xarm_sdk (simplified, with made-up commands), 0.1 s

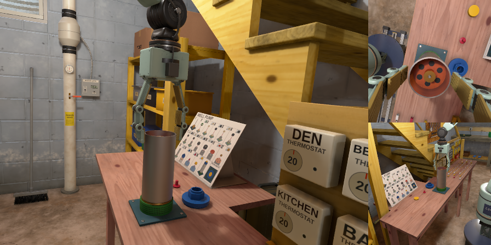R 176 -505 241, 0 0 -100, 13 -99 0, 108. Camera -472 -287 386, 90 -41 -15, -40 -91 7
arm.set_servo_cartesian([176.3, -505.4, 241.3, -180.0, 0.0, 7.7])
arm.set_gripper_position(523)

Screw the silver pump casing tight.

arm.set_servo_cartesian([176.2, -505.4, 241.3, -180.0, 0.0, 28.7])
